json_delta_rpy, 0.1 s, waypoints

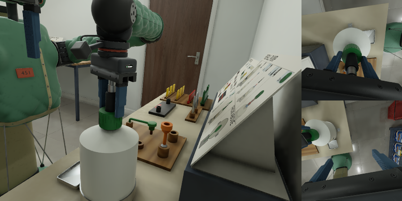R 622 -412 357, 0 0 -100, 0 -100 0, 110. L 708 -234 234, 0 0 -100, -93 38 0, 53. Camera 929 -582 394, -32 90 -31, 93 36 10

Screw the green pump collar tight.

{"right": {"position": {"x": 0.3, "y": 0.2, "z": -0.1}, "rotation": {"roll": -0.1, "pitch": 0.0, "yaw": 0.0}}, "left": {"position": {"x": -0.1, "y": -0.8, "z": -0.4}, "rotation": {"roll": 0.1, "pitch": -0.2, "yaw": 0.4}, "grip": 0.66}}
